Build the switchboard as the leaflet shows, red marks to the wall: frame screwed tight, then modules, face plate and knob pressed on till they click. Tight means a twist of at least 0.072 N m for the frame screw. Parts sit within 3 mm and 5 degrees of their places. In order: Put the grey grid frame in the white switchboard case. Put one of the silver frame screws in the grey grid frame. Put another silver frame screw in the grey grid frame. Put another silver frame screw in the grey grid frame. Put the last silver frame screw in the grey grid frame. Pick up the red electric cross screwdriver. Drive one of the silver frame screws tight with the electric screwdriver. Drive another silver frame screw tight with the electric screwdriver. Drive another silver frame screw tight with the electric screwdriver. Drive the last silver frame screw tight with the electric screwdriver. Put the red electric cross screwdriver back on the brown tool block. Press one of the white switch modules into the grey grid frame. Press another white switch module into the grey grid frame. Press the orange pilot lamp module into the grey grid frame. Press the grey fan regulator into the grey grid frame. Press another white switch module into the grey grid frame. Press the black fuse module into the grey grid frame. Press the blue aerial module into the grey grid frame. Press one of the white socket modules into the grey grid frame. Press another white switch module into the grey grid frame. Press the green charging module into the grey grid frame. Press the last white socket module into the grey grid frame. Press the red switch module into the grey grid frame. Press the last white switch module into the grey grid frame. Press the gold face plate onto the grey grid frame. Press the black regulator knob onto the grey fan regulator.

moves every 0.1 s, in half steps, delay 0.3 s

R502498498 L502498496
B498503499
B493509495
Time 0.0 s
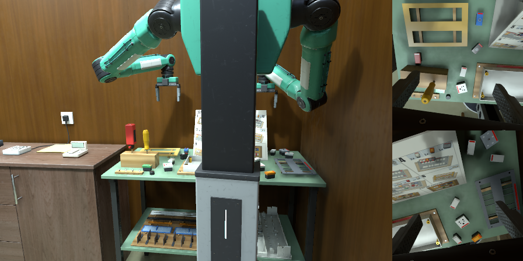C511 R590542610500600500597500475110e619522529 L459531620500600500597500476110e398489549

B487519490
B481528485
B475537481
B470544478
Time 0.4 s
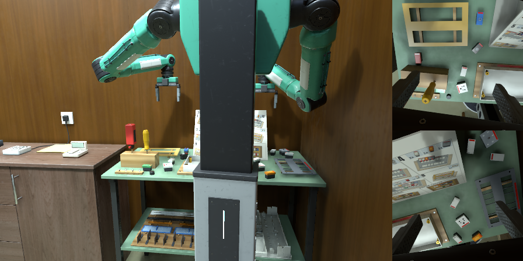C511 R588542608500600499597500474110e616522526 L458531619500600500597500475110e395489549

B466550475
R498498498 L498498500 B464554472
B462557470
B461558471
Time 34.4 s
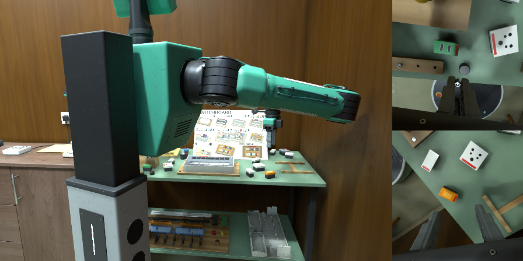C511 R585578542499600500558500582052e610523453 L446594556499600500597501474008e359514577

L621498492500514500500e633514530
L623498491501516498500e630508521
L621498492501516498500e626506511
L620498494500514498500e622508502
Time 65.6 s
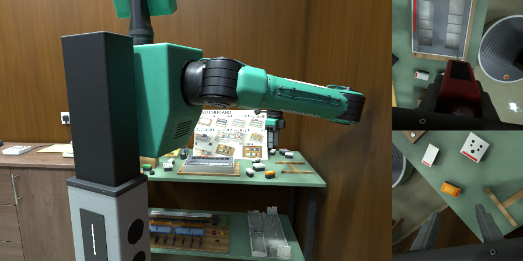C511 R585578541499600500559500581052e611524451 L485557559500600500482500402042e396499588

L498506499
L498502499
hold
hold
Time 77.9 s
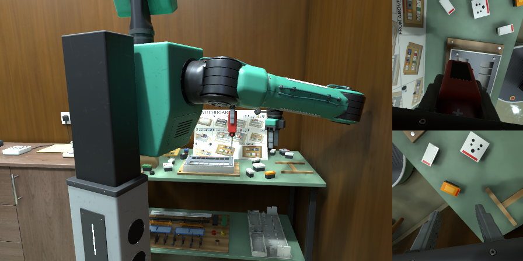C511 R585578541500600500559500581052e611523451 L543556580500600500481500402042e449499577

L496514499
L496516501
L496510501
L496506499
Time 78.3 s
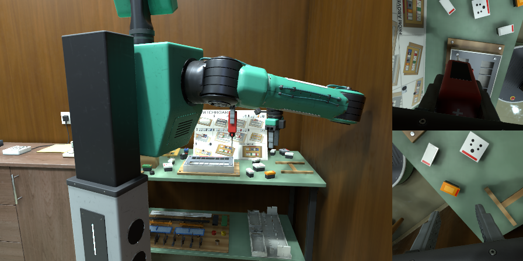C511 R585578541500600500559500581052e611523451 L543557580500600500481500402042e450500577

L495504497
L498502499
L498498499
hold
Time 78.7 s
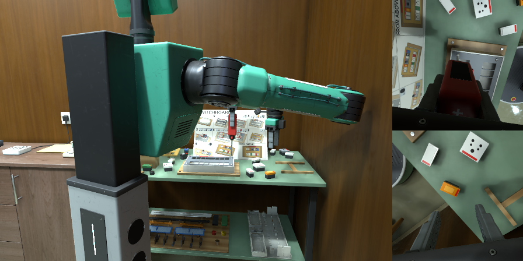C511 R585578541500600500559500581052e611523451 L543560580500600500481500402042e449502577

hold
hold
hold
L496496499
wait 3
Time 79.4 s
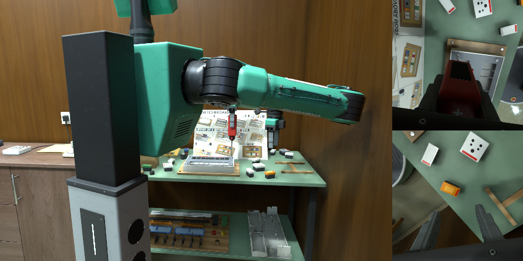C511 R585578541500600500559500581052e611523451 L543561580500600500481500402042e449502577

L496498499
L496504499
L498510499
L498512499
L498514499
R498500500
L496516501
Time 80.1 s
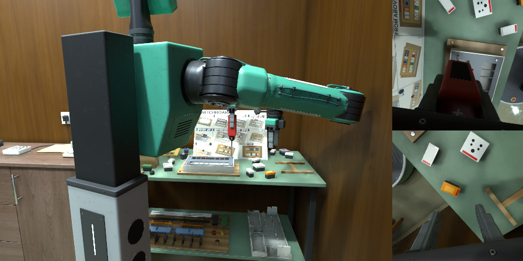C511 R585578541500600500559500581052e611523451 L543561580500600500481500402042e450502577

hold
hold
L496516499
hold
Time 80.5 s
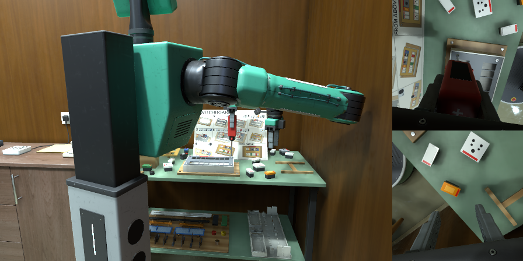C511 R585578541500600500559500581052e611523452 L543561580500600500481500402042e450503577

hold
hold
hold
hold
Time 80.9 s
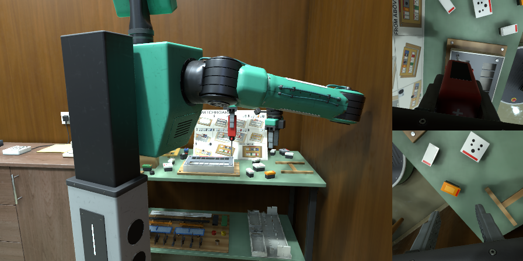C511 R585578541500600500559500581052e611523452 L543561580500600500481500402042e450503577

hold
hold
hold
hold
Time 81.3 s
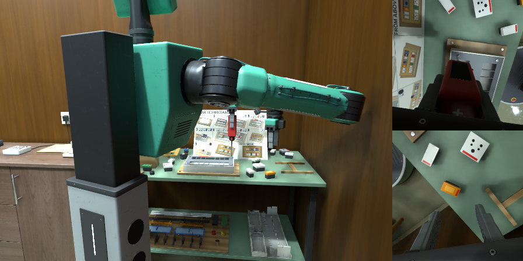C511 R585578541500600500559500581052e611523452 L543562580500600500481500402042e450503577

hold
L496514499
hold
L496516499
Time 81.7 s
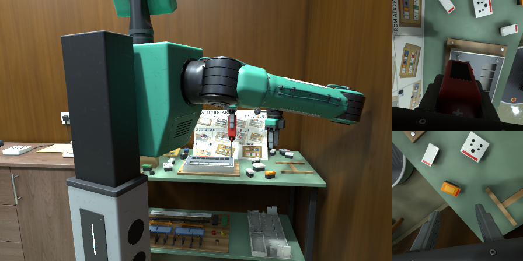C511 R585578541500600500559500581052e611523452 L543562580500600500481500402042e449503577

hold
hold
L498514500
hold
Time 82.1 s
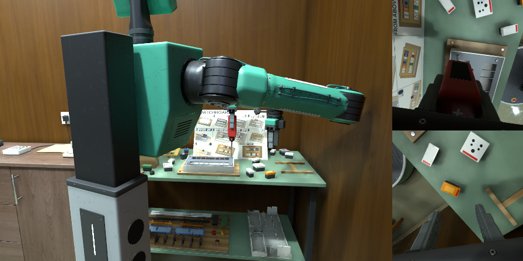C511 R585578541500600500559500581052e611523452 L543562580500600500481500402042e449503577

L496514499
L496514499
hold
L496516501
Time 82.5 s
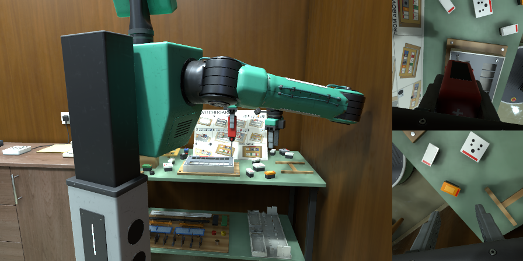C511 R585578541500600500559500581052e611523452 L543562580500600500481500402042e450503577

hold
hold
L496514501
hold
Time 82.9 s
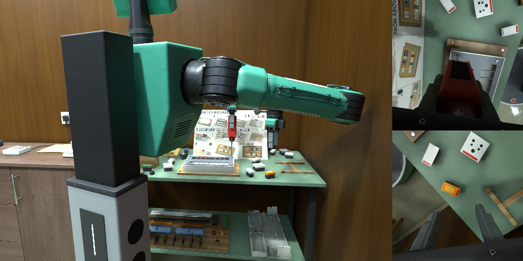C511 R585578541500600500559500581052e611523452 L543562580500600500483500401042e450503577

L496516501
hold
hold
L496494499
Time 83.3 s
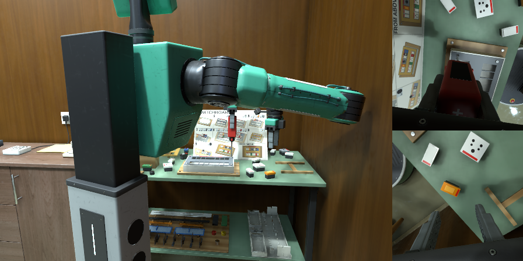C511 R585578541500600500559500581052e611523452 L543562580500600500483500401042e450503577

L488472501
L454460505
L412450509
L374454513e398474537
L367484513e385486533
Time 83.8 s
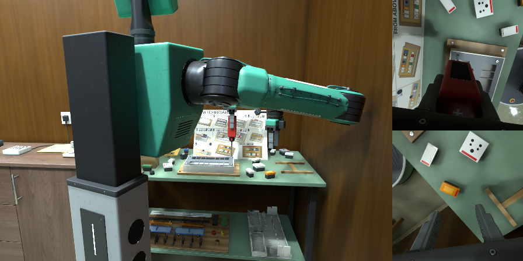C511 R586579541500600499559501581052e611523451 L541562581502600499482499402041e445503580

L371496518
L375500517
L379494516
L386494513e394498504
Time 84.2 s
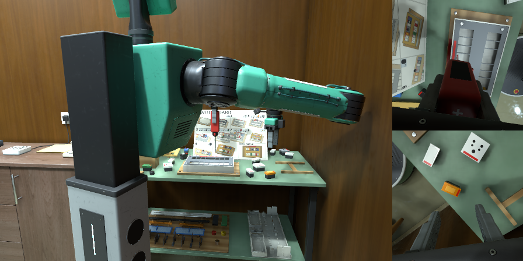C511 R585578541500600500559500581052e611524451 L515556584500600501481501402042e421500587

L412494509e422498500
L439496504e448500498
L469500501e473500498
hold
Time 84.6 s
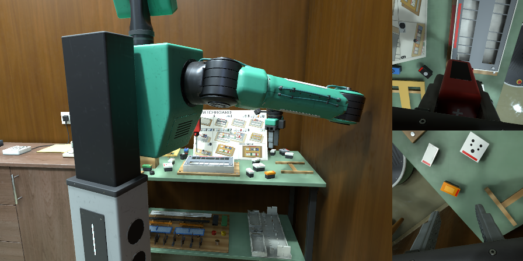C511 R585578541500600500559500581052e611523451 L493556587501600500481501402042e399499588

hold
hold
hold
hold
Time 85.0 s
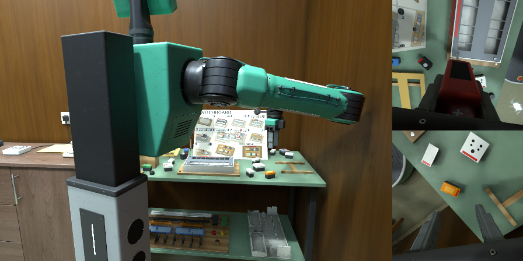C511 R585578541500600500559500581052e611523451 L489556588500600500481500402042e396499588

L494506499
L491514498
L493516497
L496512499
L498510499
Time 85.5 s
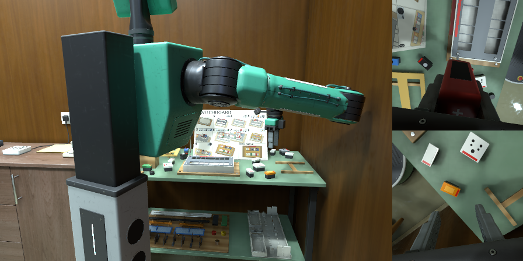C511 R585578541500600500559500581052e611523451 L488558588500600500481500402042e395500588

L498506499
hold
L498498499
hold
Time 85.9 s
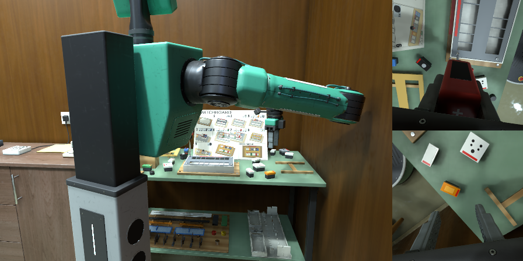C511 R585578541500600500559500581052e611523451 L488561588500600500481500402042e395502588

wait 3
L498502499
L498508499
L498512499
L498514499
L498516499
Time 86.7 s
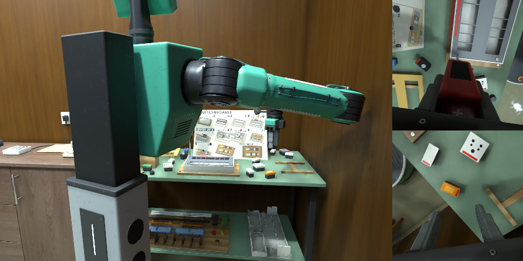C511 R585578541500600500559500581052e611523451 L488561588500600500481500402042e395502588

hold
hold
hold
hold
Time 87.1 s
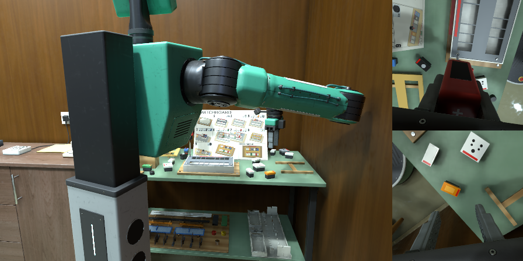C511 R585578541500600500559500581052e611523452 L488561588500600500481500402042e395502588

hold
hold
hold
hold
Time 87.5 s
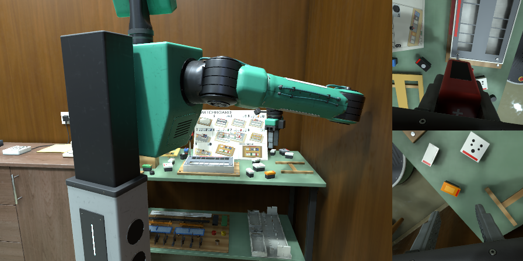C511 R585578541500600500559500581052e611523452 L488561588500600500481500402042e395502588

hold
hold
L496514499
hold
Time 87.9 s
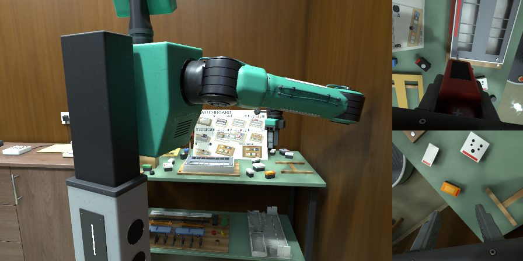C511 R585578541500600500559500581052e611523452 L488561588500600500481500402042e395502588

L498516499
hold
hold
hold
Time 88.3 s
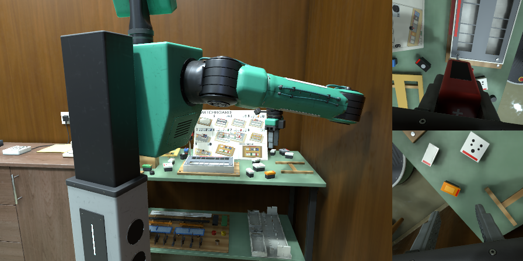C511 R585578541500600500559500581052e611523452 L488562588500600500481500402042e395502588

hold
hold
hold
L496514499
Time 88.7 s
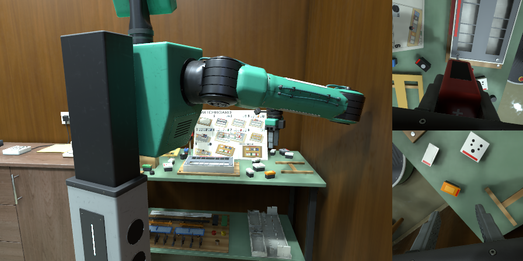C511 R585578541500600500559500581052e611523452 L488562588500600500481500402042e395502588

L496516499
hold
hold
hold
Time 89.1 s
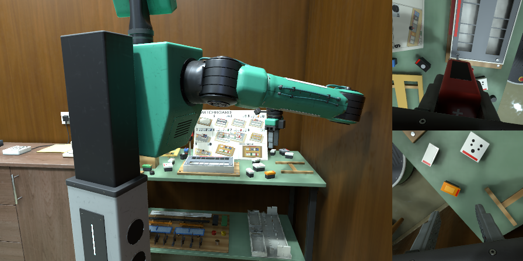C511 R585578541500600500559500581052e611523452 L488562588500600500481500402042e395503588

hold
L498514499
hold
L498516499
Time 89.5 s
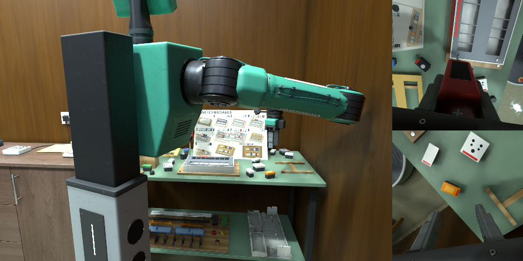C511 R585578541500600500559500581052e611523452 L488562588500600500482500402042e395503588

hold
hold
hold
hold
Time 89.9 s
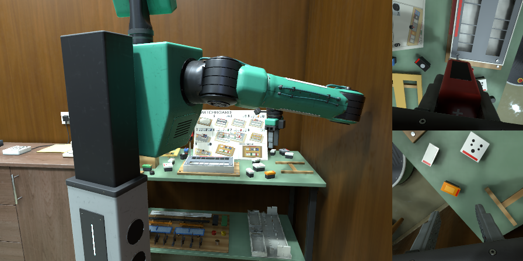C511 R585578541500600500559500581052e611523452 L488562588500600500483500401042e395503588

L496494499
L496470499
L498430499
L497388497
L496380491e503444497
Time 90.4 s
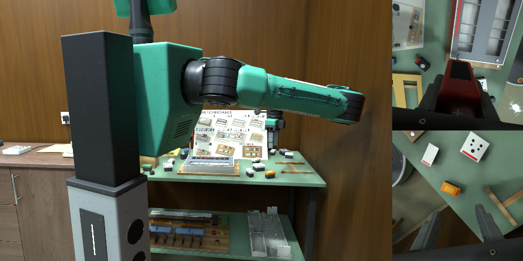C511 R585579541500600499559501581052e611523451 L488562588500600500483500402042e395503588

L489382488e497442495
L468402470e480454492
L442428446e450468489
L421460428e433486487
